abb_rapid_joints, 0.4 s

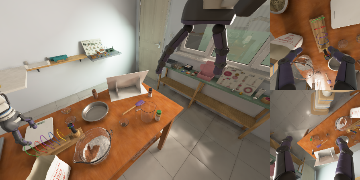R joints 166 -8 -141 75 -65 87 64, 334 -124 614, 0 0 -100, 0 100 0, 126, tips 0 -74 146, 0 74 147. L joints 121 69 -135 92 -73 11 -44, 341 523 250, 2 -3 -100, 90 44 0, 74, tips 0 46 146, 0 -45 147. Torso joints 744. Base. Head 1 38. Camera 101 6 727, 79 2 -62, 3 -100 0
T_ROB_R: MoveAbsJ [165.6,-8.0,-141.1,75.1,-65.3,86.8,64.3], vmax, fine, tool0;
T_ROB_R: g_MoveTo 126.1;
T_ROB_R: Set_thumb [0.0,-74.4,146.1];
T_ROB_R: Set_index [0.0,73.7,146.7];
T_ROB_L: MoveAbsJ [121.3,69.3,-134.7,91.7,-72.9,11.5,-43.9], vmax, fine, tool0;
T_ROB_L: g_MoveTo 74.2;
T_ROB_L: Set_thumb [0.0,45.9,146.3];
T_ROB_L: Set_index [0.0,-45.0,146.9];
Set_torso [744.4];
Set_base [0.0,0.0,0.0];
Set_head [1.4,37.9];

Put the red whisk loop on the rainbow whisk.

T_ROB_R: MoveAbsJ [165.7,-8.0,-141.2,75.1,-65.3,86.9,64.1], vmax, fine, tool0;
T_ROB_R: Set_index [0.0,73.6,146.8];
T_ROB_L: MoveAbsJ [102.8,70.0,-124.7,75.5,-67.4,11.0,-42.8], vmax, fine, tool0;
T_ROB_L: g_MoveTo 74.8;
T_ROB_L: Set_thumb [0.0,46.1,146.4];
T_ROB_L: Set_index [0.0,-45.3,146.9];
Set_base [0.0,0.2,0.0];
